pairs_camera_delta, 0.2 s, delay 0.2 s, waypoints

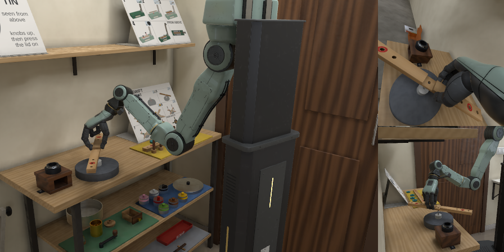R -413 87 1559, -2 96 27, -99 3 -17, 28, tips 20 33 148, 30 80 150, 8 80 150, -13 51 67. Base. Camera 1504, 2 -95 -30

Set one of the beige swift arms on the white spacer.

position x=+1 y=+12 z=+4 rotation rx=-0.2 ry=+0.3 rz=+0.1 grip=-14 thumb thumb_x=+3 thumb_y=+34 thumb_z=-12 index index_x=-2 index_y=-16 index_z=-5 middle middle_x=-1 middle_y=-17 middle_z=-7 ring ring_x=+0 ring_y=-1 ring_z=+1 | base forward=-1 left=+0 turn_left=+0.0
